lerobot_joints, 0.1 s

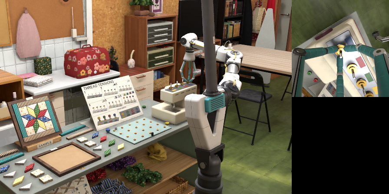R joints 134 63 -114 76 103 -101 -110, 597 -568 1014, 0 0 -100, -51 86 0, 16, tips 0 -13 198, 13 8 199, -14 7 198. Torso joints 239. Base. Camera -893 1388 1717, 66 -68 -32, -71 -70 1
{"j1.pos": 133.9, "j2.pos": 63.1, "j3.pos": -114.1, "j4.pos": 76.2, "j5.pos": 102.7, "j6.pos": -101.5, "j7.pos": -109.5, "grip.pos": 9, "thumb_x.pos": 0.0, "thumb_y.pos": -12.9, "thumb_z.pos": 198.3, "index_x.pos": 13.1, "index_y.pos": 7.9, "index_z.pos": 198.9, "middle_x.pos": -13.7, "middle_y.pos": 6.6, "middle_z.pos": 198.3, "t1.pos": 238.8, "forward.pos": 0.0, "left.pos": 0.0, "turn_left.pos": 0.0}

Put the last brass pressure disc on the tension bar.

{"j1.pos": 133.9, "j2.pos": 63.1, "j3.pos": -114.1, "j4.pos": 76.2, "j5.pos": 102.7, "j6.pos": -101.5, "j7.pos": -109.6, "grip.pos": 8, "thumb_x.pos": 0.0, "thumb_y.pos": -15.9, "thumb_z.pos": 198.8, "index_x.pos": 13.1, "index_y.pos": 7.4, "index_z.pos": 198.4, "middle_x.pos": -13.2, "middle_y.pos": 7.6, "middle_z.pos": 198.8, "t1.pos": 238.8, "forward.pos": 0.0, "left.pos": -0.1, "turn_left.pos": 0.0}
